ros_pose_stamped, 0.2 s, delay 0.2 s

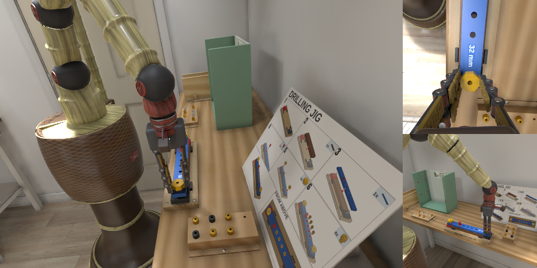R 532 -277 81, -1 1 -100, 92 39 0, 32. Base. Camera 777 -727 488, -29 83 -47, 96 26 -12
pose: {position: {x: 0.5322, y: -0.2770, z: 0.0807}, orientation: {x: -0.551, y: -0.835, z: -0.001, w: 0.004}}
gripper: {position: 0.0323}
base: {forward: 0.0000, left: 0.0000, turn_left: 0.000}

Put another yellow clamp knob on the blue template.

pose: {position: {x: 0.5322, y: -0.2775, z: 0.0783}, orientation: {x: -0.863, y: -0.505, z: 0.005, w: 0.002}}
gripper: {position: 0.0227}
base: {forward: -0.0001, left: 0.0000, turn_left: 0.000}
